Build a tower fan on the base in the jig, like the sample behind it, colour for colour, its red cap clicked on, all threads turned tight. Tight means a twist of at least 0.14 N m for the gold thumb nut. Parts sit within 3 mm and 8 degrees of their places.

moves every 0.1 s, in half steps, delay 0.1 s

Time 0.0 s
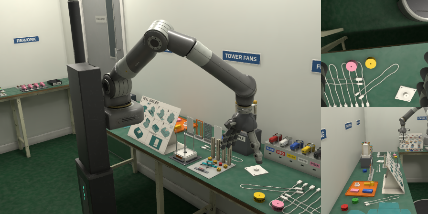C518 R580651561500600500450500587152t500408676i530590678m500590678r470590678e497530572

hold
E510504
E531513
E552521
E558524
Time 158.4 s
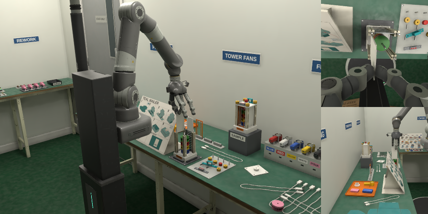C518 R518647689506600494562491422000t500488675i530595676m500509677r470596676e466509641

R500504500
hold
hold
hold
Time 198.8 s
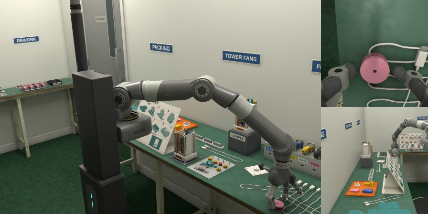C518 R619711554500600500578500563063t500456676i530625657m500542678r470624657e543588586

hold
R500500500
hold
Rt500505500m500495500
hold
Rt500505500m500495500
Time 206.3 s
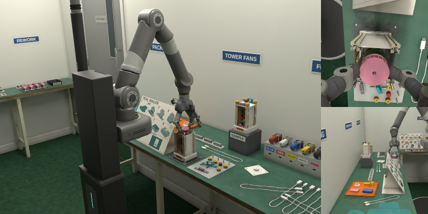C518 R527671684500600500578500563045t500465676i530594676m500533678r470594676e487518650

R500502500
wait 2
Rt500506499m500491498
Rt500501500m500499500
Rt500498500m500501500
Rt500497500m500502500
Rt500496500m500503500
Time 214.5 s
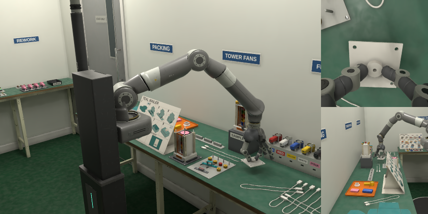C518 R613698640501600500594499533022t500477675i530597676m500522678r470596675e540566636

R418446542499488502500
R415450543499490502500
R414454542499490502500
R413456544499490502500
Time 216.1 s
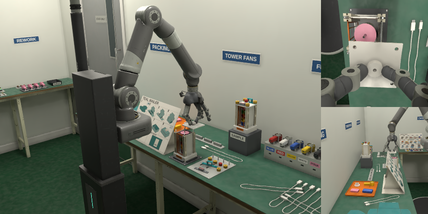C518 R537658679501600500580499561022t500477675i530595676m500522678r470595677e484514643

R449480525
R469490517
R487496508
hold
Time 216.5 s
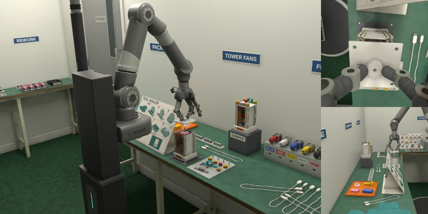C518 R527654684500600500578500563022t500477675i530595676m500522678r470595677e476511641

hold
hold
hold
R500506500
R502516501
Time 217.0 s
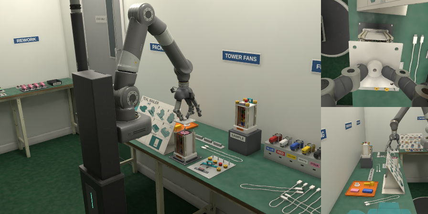C518 R527654684500600500578500563022t500477675i530595676m500522678r470595677e476511641

R502524501
R500528500
R500532500503500499500
R500530500
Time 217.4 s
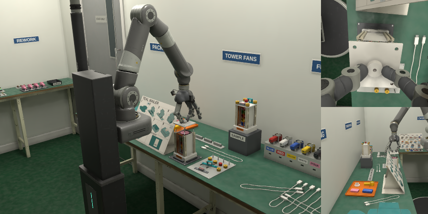C518 R527658684500600500578500563022t500477675i530595676m500522678r470595677e479513644

R501522498
R499514497
hold
R500500500
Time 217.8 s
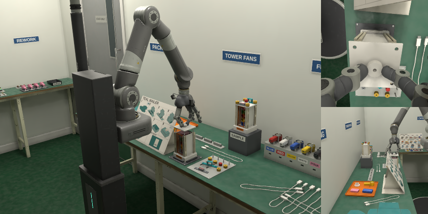C518 R527664684500600501578499563022t500477675i530595676m500522678r470595677e482514646

hold
hold
hold
R498504499
R500506500
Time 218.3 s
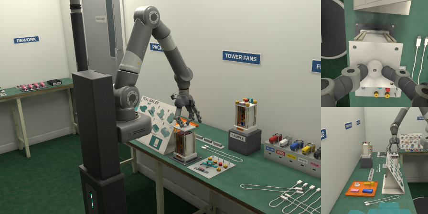C518 R527664684500600501578499563022t500477675i530595676m500522678r470595677e482514646

R500508500
R500510500
R500510500
R500508500
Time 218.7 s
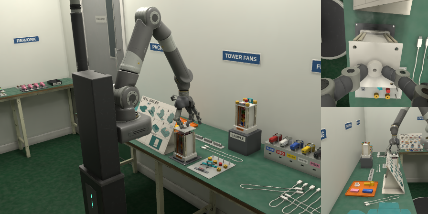C518 R527666684500600501578499563022t500477675i530595676m500522678r470595677e484515648

R500508500
R498510499
R500510500
R500508500
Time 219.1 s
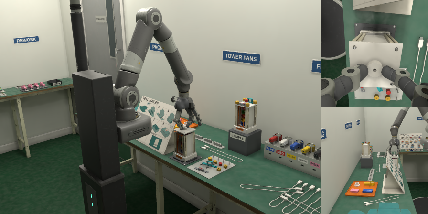C518 R527668684500600501578499563022t500477675i530595676m500522678r470595677e485516649

R500508500
R501510498
R500508500
R500506500
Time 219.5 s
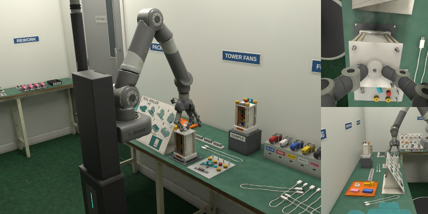C518 R527670684500600501578499563022t500477675i530595676m500522678r470595677e486517650

R500504500
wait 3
Rt500505498m500492497
Rt500501500m500499500
Rt500498500m500501500
Rt500497500m500502500
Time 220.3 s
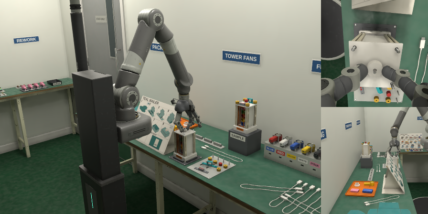C518 R527671684500600501578499563024t500476676i530595676m500523678r470595677e487518650

Rt500496500m500503500
Rt500495500i500508496m500505500r500509496
Ri500517490m500504500r500517491
Rt500497500i500521487m500502500r500517490
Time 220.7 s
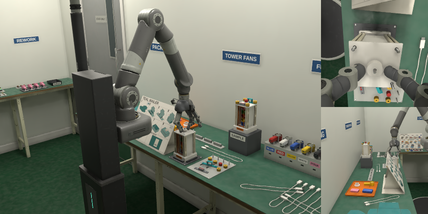C518 R527671684500600501578499563032t500472676i530599675m500527678r470600675e487518650

Ri500519487r500514491
Ri500513490r500512491
Rt500499500i500508494r500510492
Ri500504496
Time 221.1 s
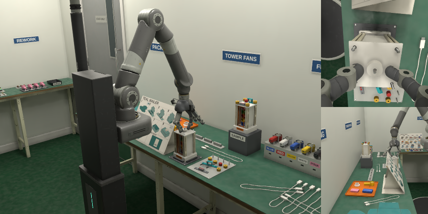C518 R527671684500600501578499563035t500470676i530621660m500528678r470618663e487518650

Ri500502498r500505496
Ri500502498r500505496
Ri500503497
R500490500i500505496
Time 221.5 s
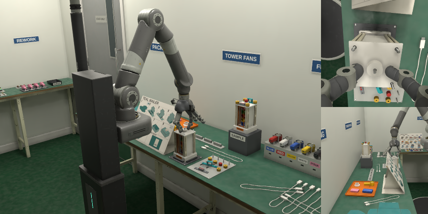C518 R527671684500600501578499563036t500469676i530622660m500528678r470623658e487518650

R500474500r500502498
R505464485498498499500i500503497
R516462459498496499500
R526484437499494502500
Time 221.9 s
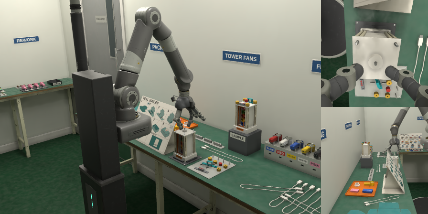C518 R528666683501600500578499563036t500469676i530625657m500528678r470623659e484515647

R532518424499492502500
R534544421500492500500
R533554423500492500500
R530558424500492500500r500503497
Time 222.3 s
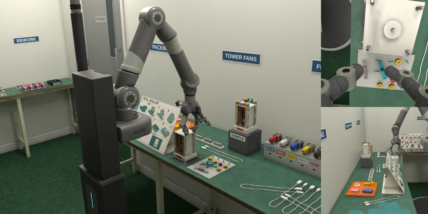C518 R534669667500600500574500567036t500469676i530625657m500528678r470623659e489515641

R529564428498494499500
R527570435498494499500
R523576445500494500500
R519580456501494498500
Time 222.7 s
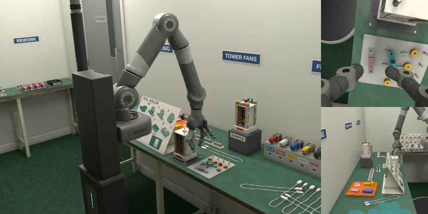C518 R541685650499600500570501572036t500469676i530625657m500528678r470622659e504523638

R512578470499494497500
R505564485
R502542494501498498500
R501520498
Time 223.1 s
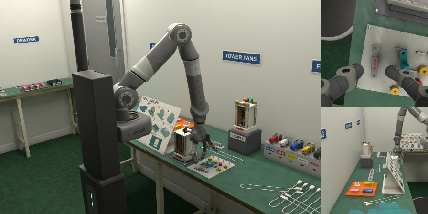C518 R544701644500600500567501574036t500469676i530625657m500528678r470622659e519535637

R500506500
hold
hold
hold
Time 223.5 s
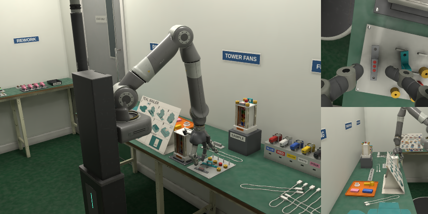C518 R544702644500600500567500574036t500469676i530625657m500528678r470622659e521537637

R500508500t500505500m500495500r500502498
R500516500500498500500
R500524500t500505500m500495500
R500528500t500501500
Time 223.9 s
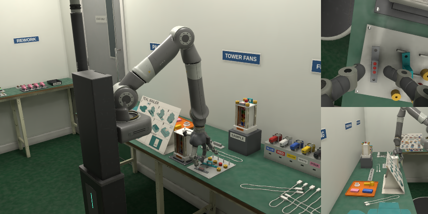C518 R544705644500600500566500575028t500473676i530625657m500524678r470622660e523539638

R500530500t500504499i500497503m500493498r500502498
R500528500t500502499i500499501m500497499r500503497
R500522500t500506498i500496504m500492497r500501499
R500514500t500501500i500501499m500499500r500504496
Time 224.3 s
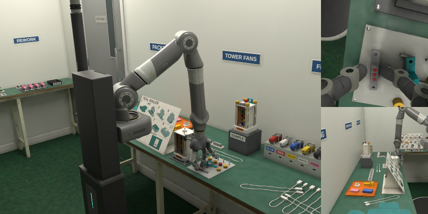C518 R544711644500600500566500575021t500476675i530623658m500519677r470621661e527544639

Rt500503500i500498501m500495499r500502498
Rt500499501i500502498m500505502r500505496
Rr500503497
Rt500498501r500505496
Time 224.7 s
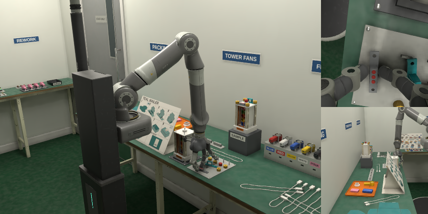C518 R544712644500600500566500575015t500478675i530622659m500517676r470620662e528546639

Rt500503501m500497501r500504496
hold
Rt500505500m500495500
Rt500505500m500494500
